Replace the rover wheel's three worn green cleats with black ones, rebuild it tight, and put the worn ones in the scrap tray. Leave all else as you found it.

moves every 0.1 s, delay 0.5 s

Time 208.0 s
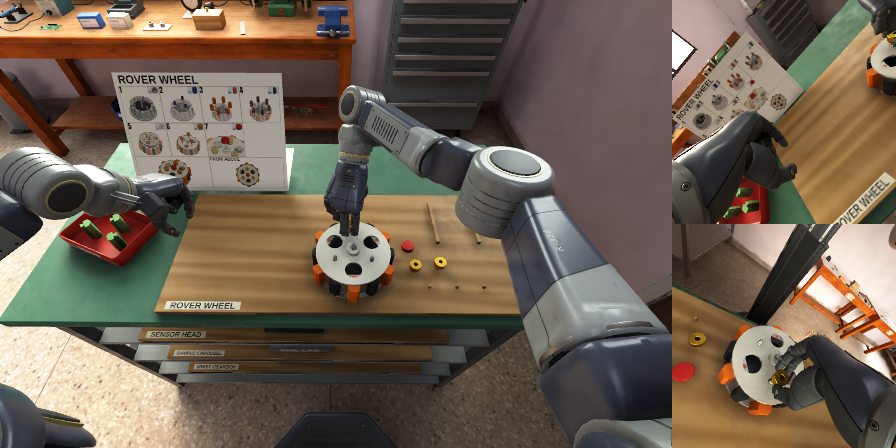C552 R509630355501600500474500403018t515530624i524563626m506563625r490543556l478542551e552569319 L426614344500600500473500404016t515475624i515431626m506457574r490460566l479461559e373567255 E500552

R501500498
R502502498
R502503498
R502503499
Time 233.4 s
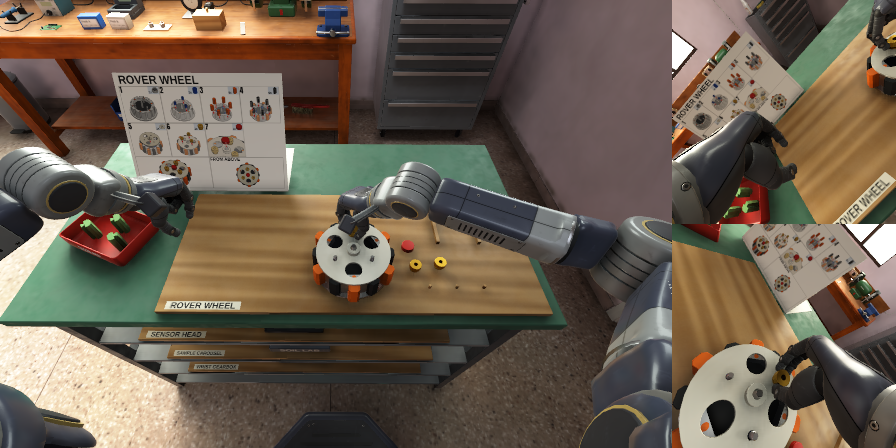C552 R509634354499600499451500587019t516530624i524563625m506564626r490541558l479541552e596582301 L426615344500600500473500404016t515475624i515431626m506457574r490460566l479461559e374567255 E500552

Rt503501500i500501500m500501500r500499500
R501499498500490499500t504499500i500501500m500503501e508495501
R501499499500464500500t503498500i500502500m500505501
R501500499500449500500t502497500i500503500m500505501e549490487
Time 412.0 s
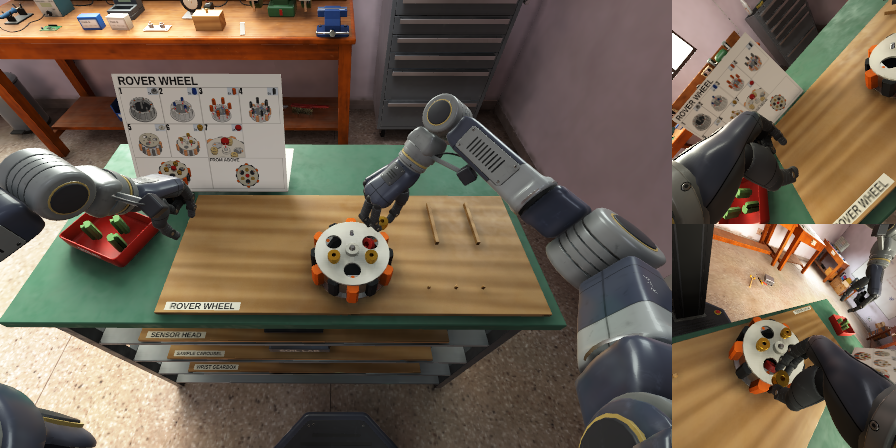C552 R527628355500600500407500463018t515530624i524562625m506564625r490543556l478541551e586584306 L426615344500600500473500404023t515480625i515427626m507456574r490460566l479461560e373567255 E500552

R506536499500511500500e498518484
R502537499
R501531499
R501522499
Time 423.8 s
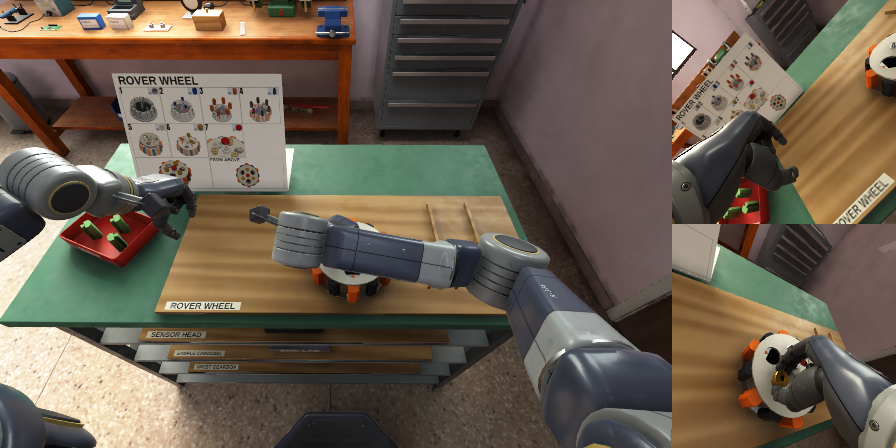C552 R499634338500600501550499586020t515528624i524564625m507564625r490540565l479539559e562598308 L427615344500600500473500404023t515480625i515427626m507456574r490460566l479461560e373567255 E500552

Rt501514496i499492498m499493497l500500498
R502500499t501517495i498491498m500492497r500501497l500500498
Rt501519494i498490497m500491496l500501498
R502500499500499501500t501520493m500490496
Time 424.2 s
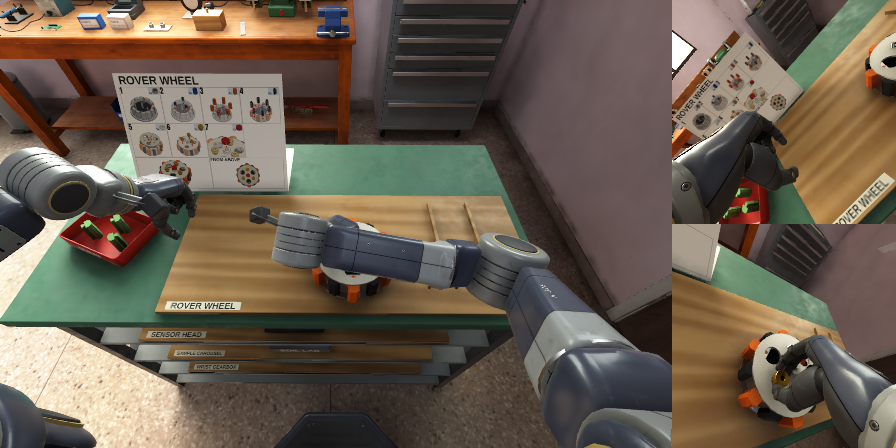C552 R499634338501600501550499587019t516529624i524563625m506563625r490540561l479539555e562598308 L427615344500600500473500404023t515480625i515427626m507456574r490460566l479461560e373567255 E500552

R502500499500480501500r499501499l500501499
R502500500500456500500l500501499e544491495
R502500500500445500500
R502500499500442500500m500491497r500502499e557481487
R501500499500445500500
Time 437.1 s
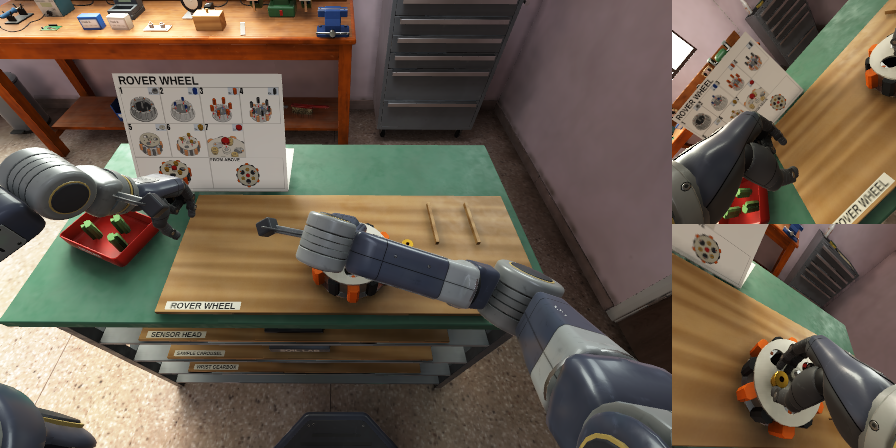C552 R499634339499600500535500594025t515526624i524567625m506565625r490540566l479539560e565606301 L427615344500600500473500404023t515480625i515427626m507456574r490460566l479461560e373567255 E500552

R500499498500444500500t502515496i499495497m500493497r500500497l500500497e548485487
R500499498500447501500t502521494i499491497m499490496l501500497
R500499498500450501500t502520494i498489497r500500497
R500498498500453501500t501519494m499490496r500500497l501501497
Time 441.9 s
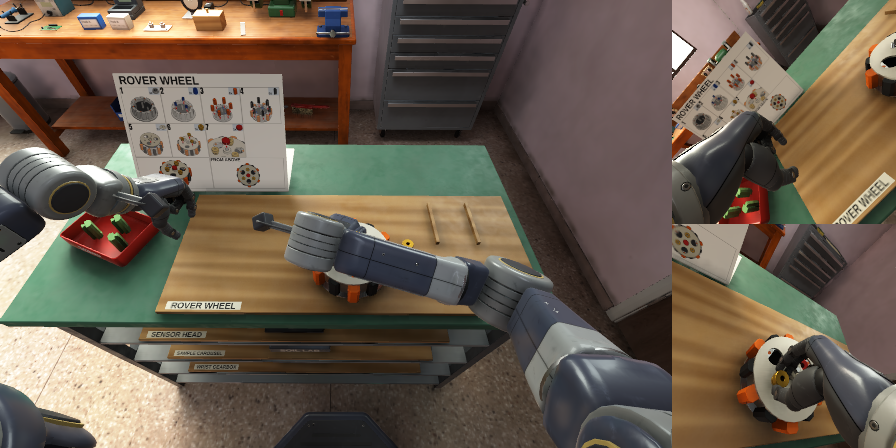C552 R499634339500600500527500596019t515529624i523562625m506563624r491540561l479540555e567605301 L427615344500600500473500404023t515480625i515427626m507456574r490460566l479461560e374567255 E500552

R502499500500455501500
R502498500500456501500r500501499l500501499
R501498500500455501500
R501498500500454501500
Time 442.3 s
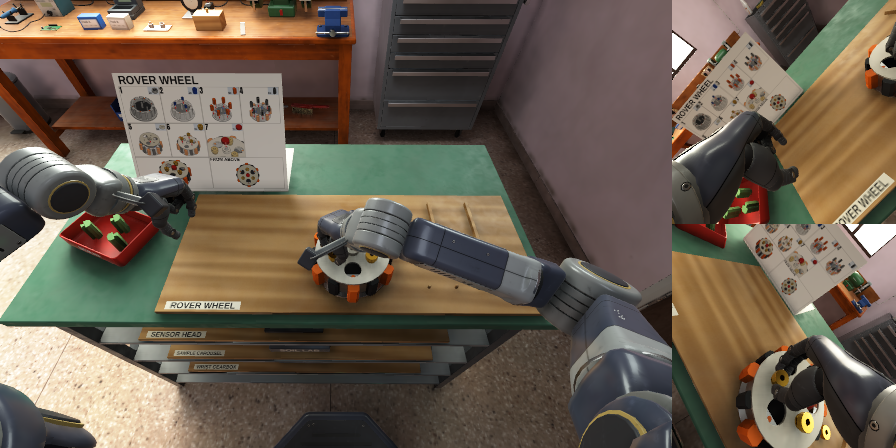C552 R499634338501600500444501583018t516530624i524562625m506563625r490540558l479540553e588599296 L427615344500600500473500404023t515480625i515427626m507456574r490460566l479461560e373567255 E500552

R501498500500449501500t499520493r499502499
R501498500500444500500e461484529
R501498500500442500500
R501497500499441500500e446477527
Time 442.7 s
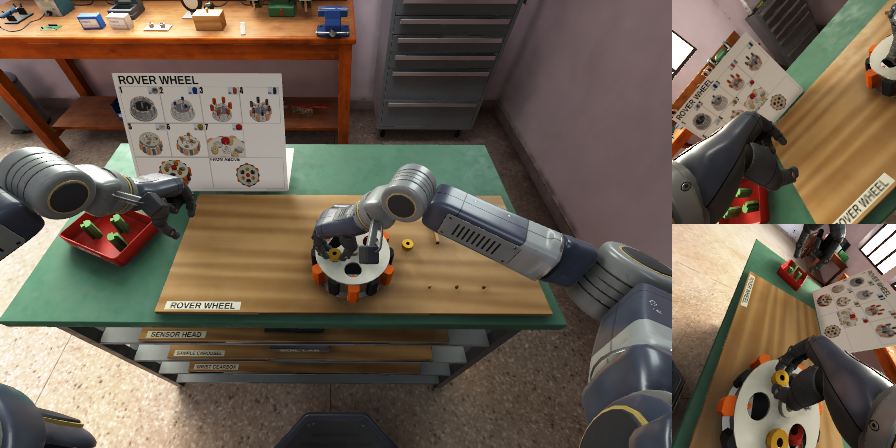C552 R499633338501600500404501528018t516530624i524563625m506563625r490541557l479541551e594591298 L427615344500600500473500404023t515480625i515427626m507456574r490460566l479461560e373567255 E500552

R501497499499440500500
R501497499500443500500
R500498499500464500500e463485508
R500498499500486500500
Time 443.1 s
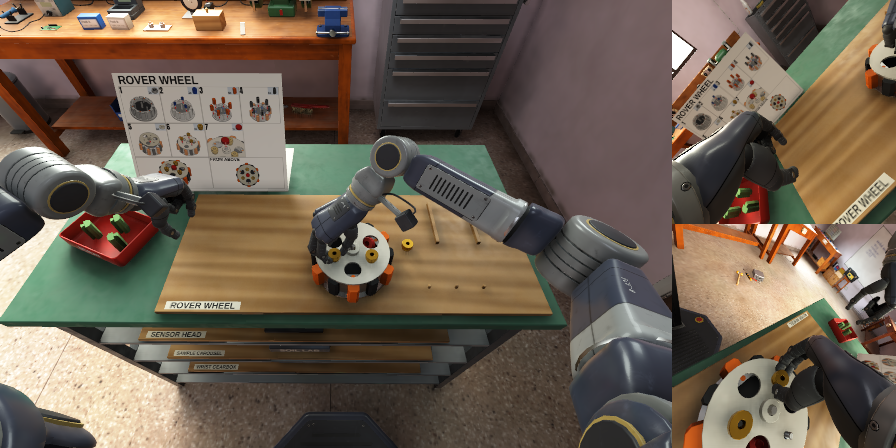C552 R499633338500600500411500454018t515530624i524563625m506563625r490543555l478542551e582586308 L427615344500600500473500404023t515480625i515427626m506456574r490460566l479461560e373567255 E500552

R501498499500497500500t502518495i499490497m500490496
Rt502515495i499492497m500491496
Rt502514496i499493498m500492497
hold
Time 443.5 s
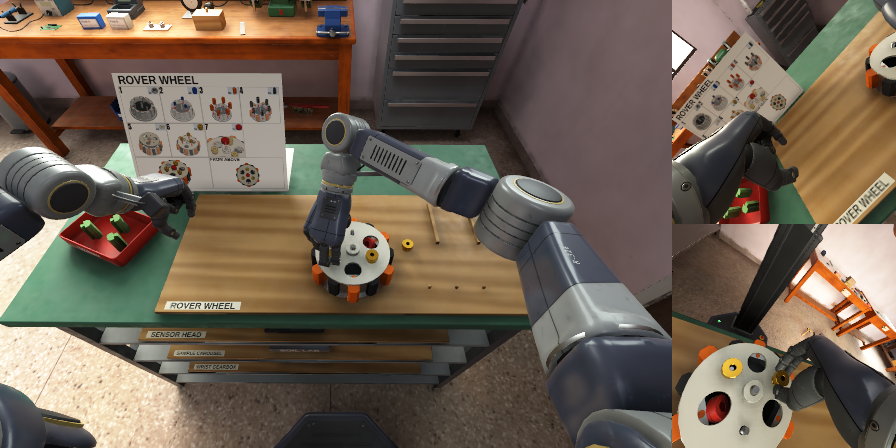C552 R500633338500600500479500402018t514530624i523562625m506564625r490543555l478542550e559578317 L427615344500600500473500404023t515480625i515427626m507456574r490460566l479461560e374567255 E500552

hold
hold
Rt501513496
R501497499i499494498
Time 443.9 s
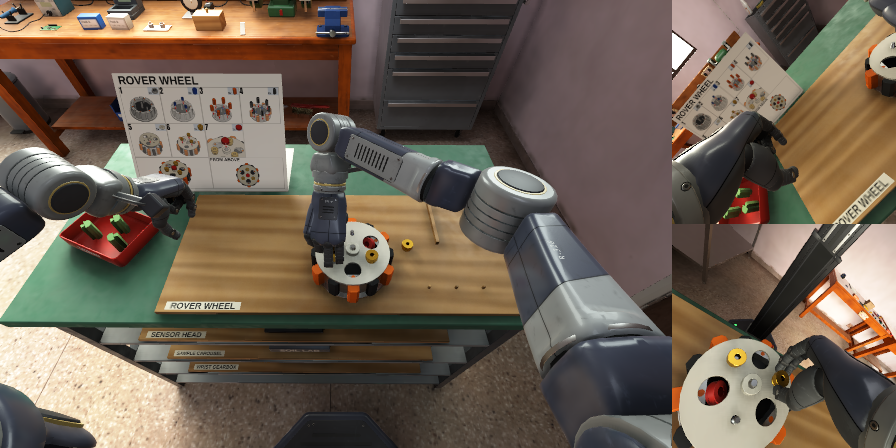C552 R499633338500600500491500400018t513530624i524561625m506564625r490543555l478542550e555576318 L427615344500600500473500404023t515480625i515427626m507456574r490460566l479461560e373567255 E500552

R501495499t501512497m500493497
R501495499
R501496499t501511497
R501497498m500494498
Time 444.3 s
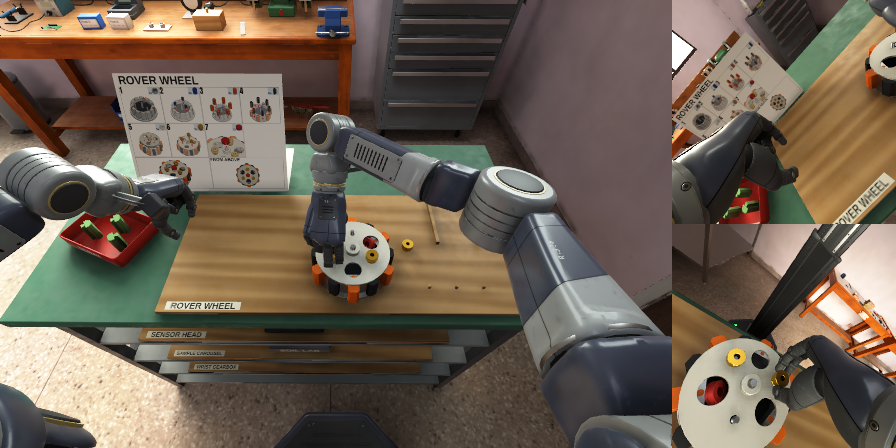C552 R499633338500600500491500400018t514529624i524562625m506564625r490543555l478542550e556576318 L427615344500600500473500404023t515480625i515427626m507456574r490460566l479461560e373567255 E500552

hold
Rt502512497
hold
R502497499i499495498
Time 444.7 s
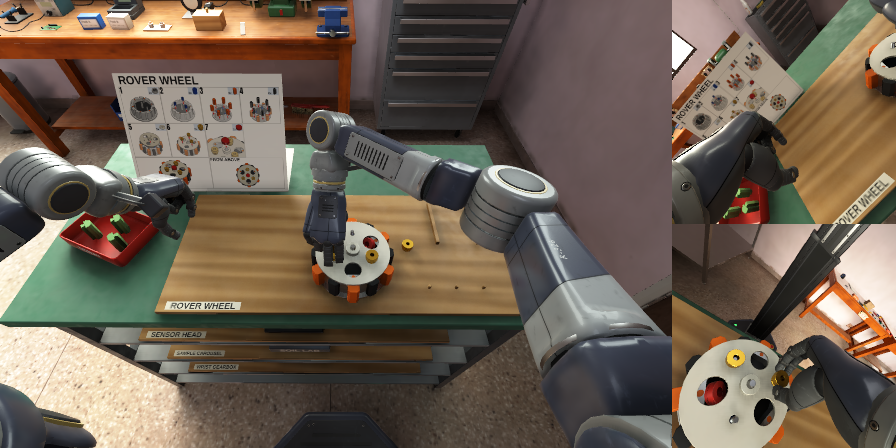C552 R499631338500600500491500400019t514529624i524562625m506563625r490543555l478542550e556575318 L427615344500600500473500404023t515480625i515427626m507456574r490460566l479461560e373567255 E500552

R503492499500502500500
R509490500500510500500
R520494500500523500500
R530498501500534500500e552512487
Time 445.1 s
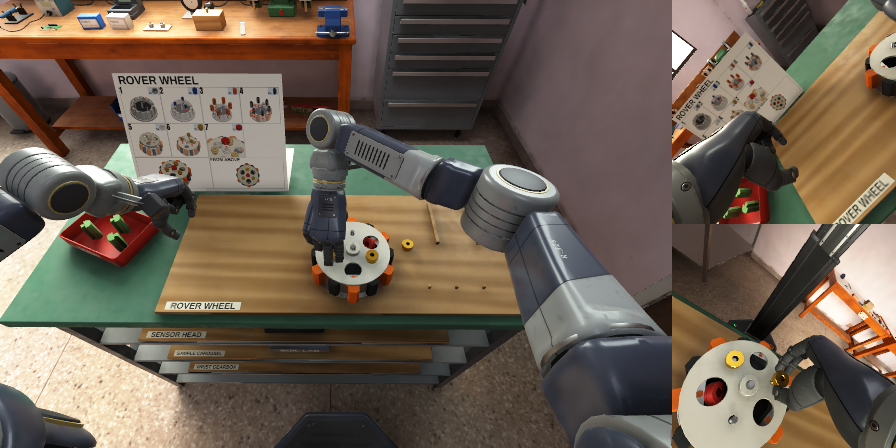C552 R499631338500600500491500400019t514529624i524562625m507563625r490543555l478542550e556575318 L427615344500600500473500404023t515480625i515427626m507456574r490460566l479461560e373567255 E500552

R536499502500541501500t502512497e561513479
R537499501500544501500t502511497e562515471
R537499501500545500500t502512497e558516464
R537499501500546500500t502514496i498494498m499493497e552515459
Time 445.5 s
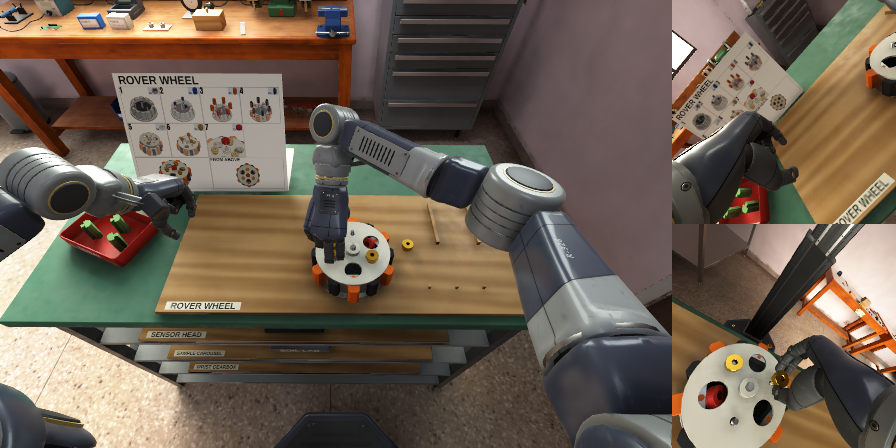C552 R501628338500600500484500401019t514529624i524562625m507563625r490543555l478542550e559575318 L427615344500600500473500404023t515480625i515427626m507456574r490460566l479461560e374567255 E500552

R537499502500546500500t502516496i498493498m499492497e546514455
R537500501499545500500t502517495e539513453
R537500501499545500500i499492498e533511452
R534503502500541500500e526510455
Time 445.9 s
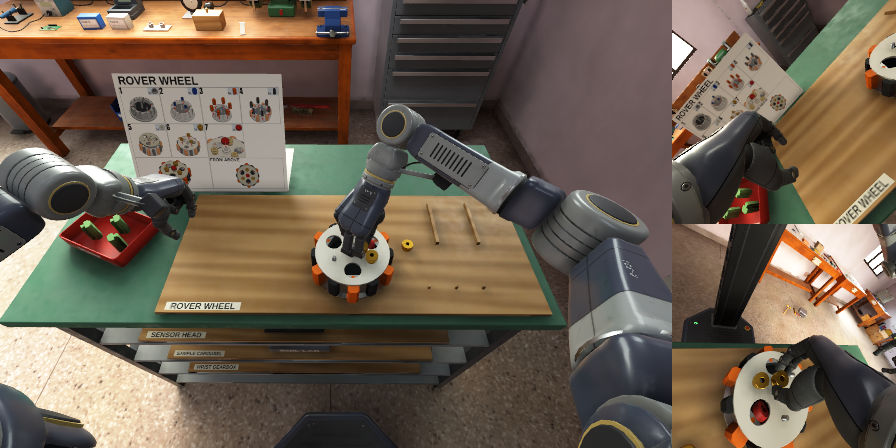C552 R515628339500600500432500427019t515529624i524562625m507563625r490543555l478542550e584581308 L427615344500600500473500404023t515480625i515427626m506456574r490460566l479461560e373567255 E500552

R528511501500533500500e516511462
R519521500500524500500e507513471
R510532500500513500500e499516481
R504537500500505500500e494517489
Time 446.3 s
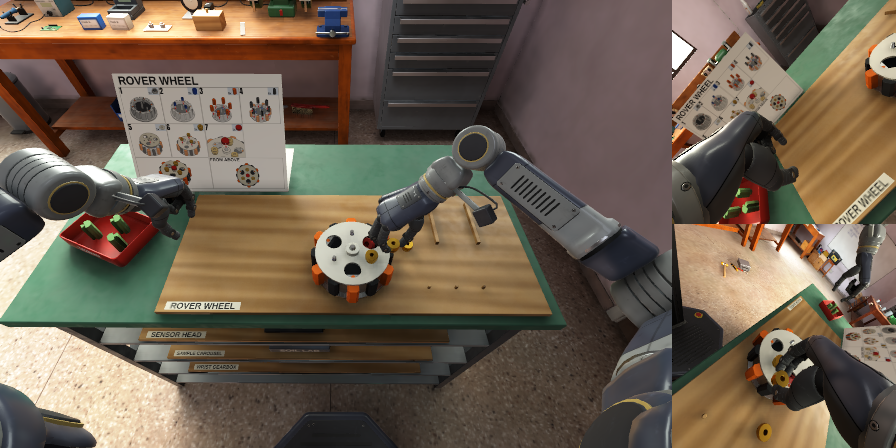C552 R531628341500600500401500488018t515529624i523562625m506563625r490543555l478542550e605587289 L426615344500600500473500404023t515480625i515427626m507456574r490460566l479461560e373567255 E500552

R501533499t501514496i499493498e493515493
R500525498t501516495i499492497e494511496
R500516499t501513496i499493498m500493497
R500509499t500507498i499496499m500496498
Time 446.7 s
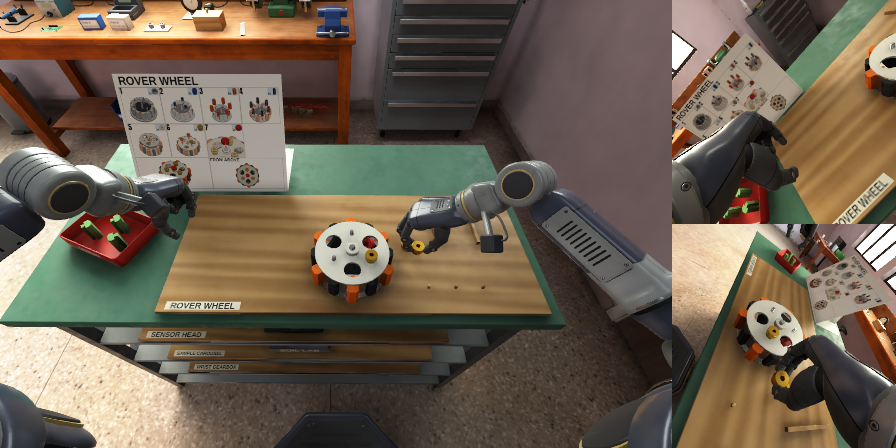C552 R543633342499600500408499539018t515529624i524562625m506563625r490543555l478542550e613592272 L426615344500600500473500404023t515480625i515427626m506456574r490460566l479461560e373567255 E500552

R500504499t500501500i499500500m500499500
R501501499t500499500i500502500m500501500
Rt500498500i500503500m500503500
Rt500497500i500504500m500504500
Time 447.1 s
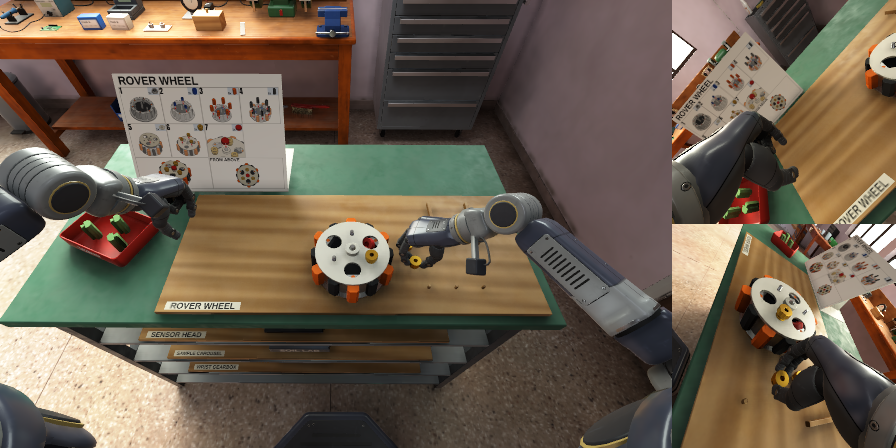C552 R544648341499600499410500543018t515529624i524562625m506563625r490543555l478542550e610599268 L427615344500600500473500404023t515480625i515427626m507456574r490460566l479461560e373567255 E500552

Rt500493500i500508500m500508500r500499502l500499501
Rt500495500m500506500r500498504l500499503
Rr501497505l501498506
Rr500499506
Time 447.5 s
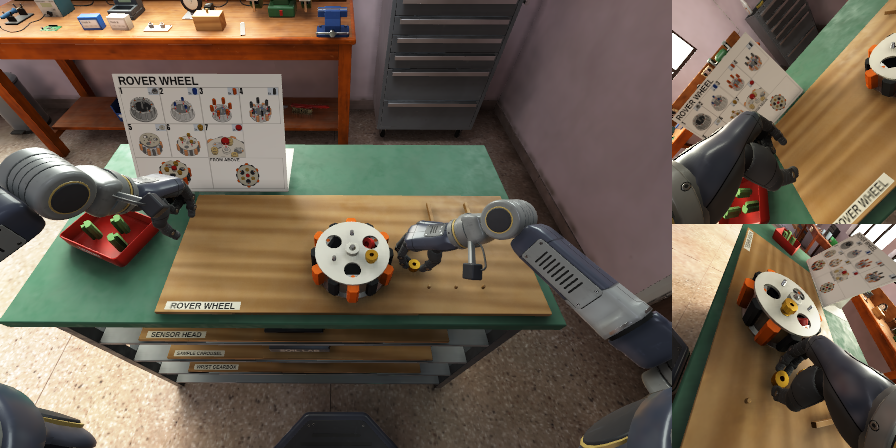C552 R544650342499600500410499543022t515527624i524563625m506564625r490543555l478542550e610600267 L427615344500600500473500404023t515480625i515427626m507456574r490460566l479461560e373567255 E500552

R499499499r500499503l500499502
Rr500500502l500500502
Rr500500502
Rr500500502
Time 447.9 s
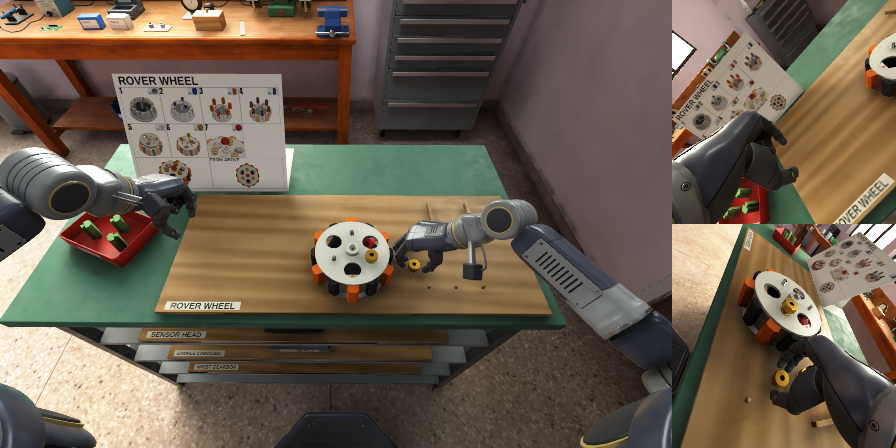C552 R544650342499600500410500543035t515521624i524572625m506572625r490541559l478540554e610600267 L426615344500600500473500404023t515480625i515427626m507456574r490460566l479461560e373567255 E500552

Rr500500502l500500502
R500499499r500500502
R500494499
R500486499l501500501
R500474499
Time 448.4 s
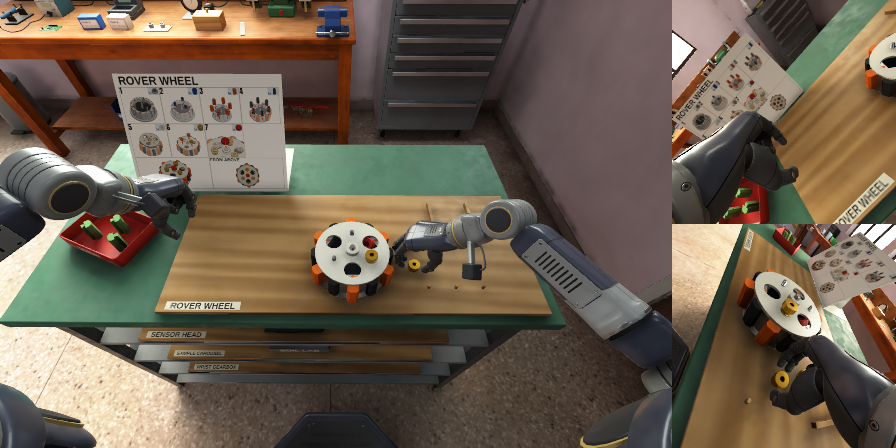C552 R544650342499600500410500543036t515521624i524572625m506572625r490540563l478539557e610600267 L427615344500600500473500404023t515480625i515427626m507456574r490460566l479461560e373567255 E500552

R500464499e508483508
R499462499500502500500
R497465499500506500500t500499500i500501500m500502500
R491474498500516500500
R486484497500527500500i500501500
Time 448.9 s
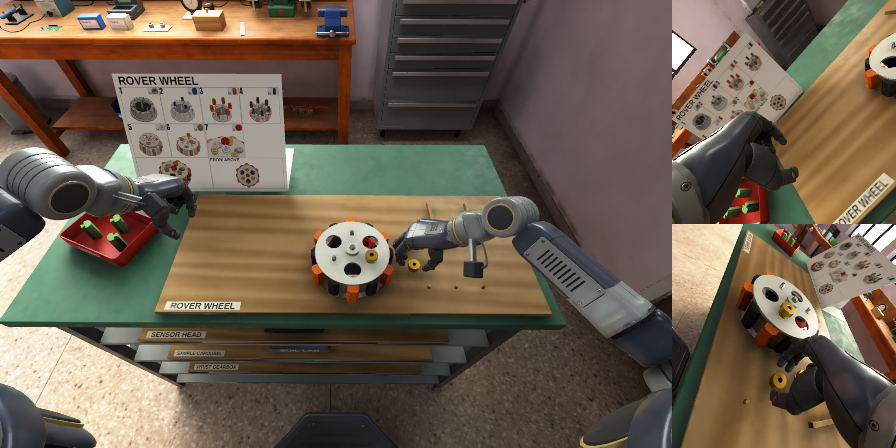C552 R544646342499600500410500543036t515521624i524572625m506572625r490540566l479539559e611598268 L426615344500600500473500404023t515480625i515427626m507456574r490460566l479461560e373567255 E500552

R481493495500535500500e488519502
R478497495500540500500e475533508
R477499497500544500500e469529518
R477499497500545500500e465520529
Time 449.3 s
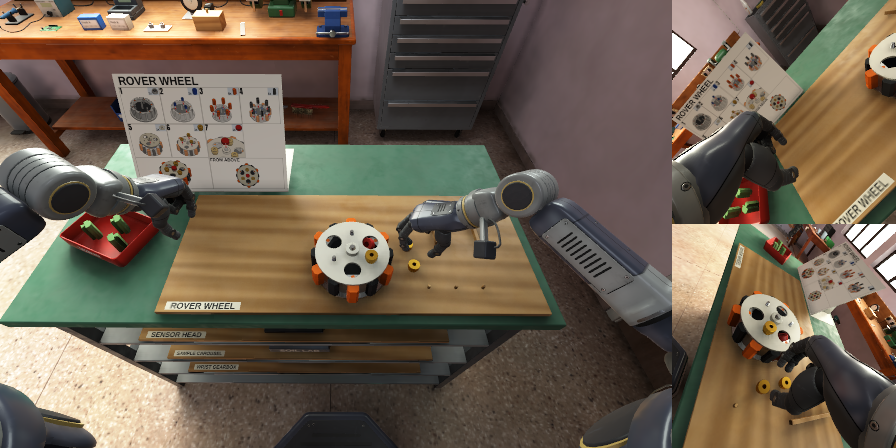C552 R543632342499600500412500547036t515521624i524572625m506572625r490540566l479539560e613593270 L426615344500600500473500404023t515480625i515427626m506456574r490460566l479461560e373567255 E500552

R476500496500546500500e458515538
R476500496500546499500e450511543
R478500496500543499500e447507540
R480500495500538499500e449503534
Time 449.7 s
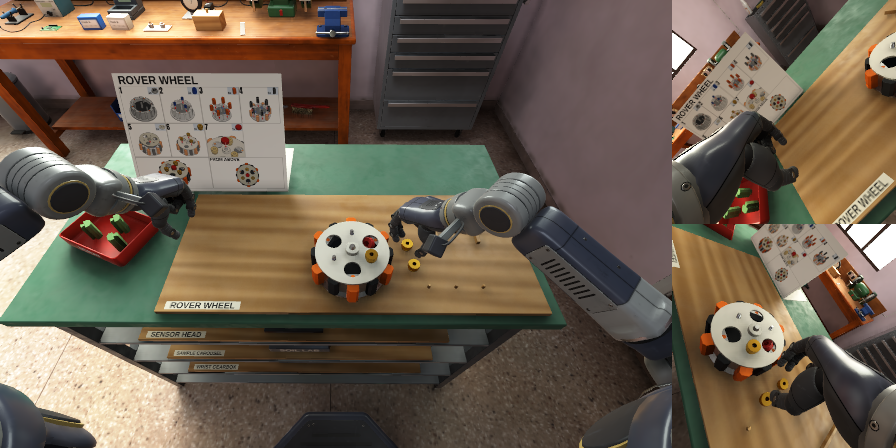C552 R535627340500600500445500583038t515520624i524573625m506574625r490540566l479539560e609599272 L426614344500600500473500404023t515480625i515427626m507456574r490460566l479461560e373567256 E500552

R485501496500528499500e470485533
R491500497500517499500e493465534
R498500499500509500500e501468524
R501500499
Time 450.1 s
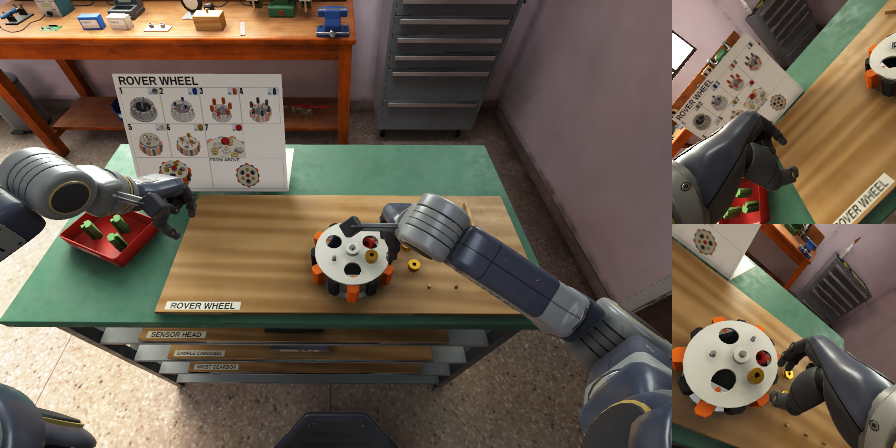C552 R525627339499600500511500599038t515520624i524573625m506574625r490540566l479539560e591607287 L427615344500600500473500404023t515480625i515427626m507456574r490460566l479461560e373567255 E500552

R501500498499501500500
hold
hold
hold
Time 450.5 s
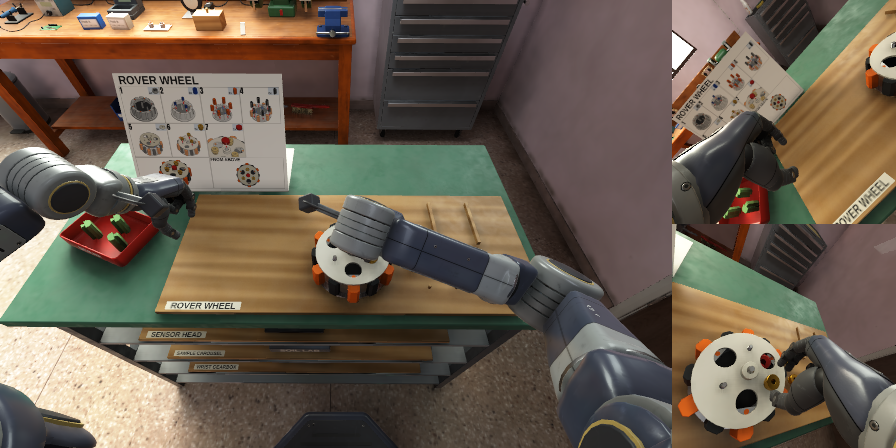C552 R519627338500600501552499586038t515520624i524573625m506574625r490540566l479539560e578600301 L427615344500600500473500404023t515480625i515427626m507456574r490460566l479461560e374567255 E500552

hold
hold
hold
hold
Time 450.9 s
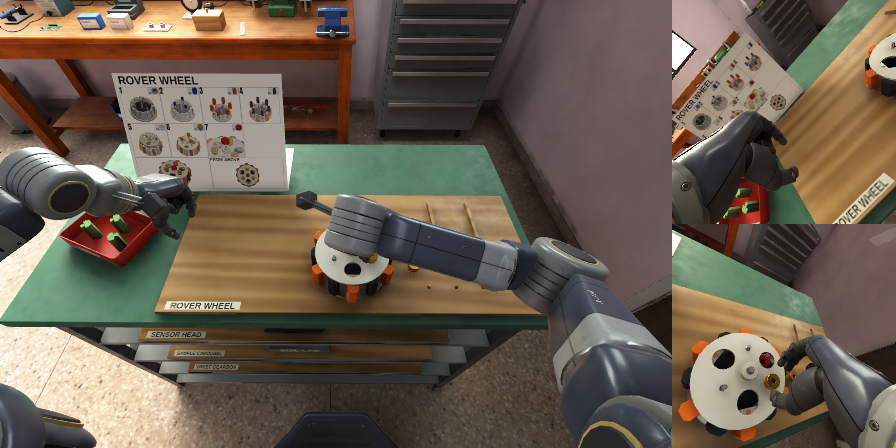C552 R518627338500600500555500584038t515520624i524573625m506574625r490540566l479539560e578597304 L427615344500600500473500404023t515480625i515427626m507456574r490460566l479461560e373567255 E500552

hold
R501503500t500504500i500496500m500496500
R502508500
R502511499t500501500i500499500m500499500
R501512499t501507499i500497500m500498500l500500499
R501510499t500501500i500499500l500499500
R501507499t501506499i500497500m500497500r500500499l500500499e502500499
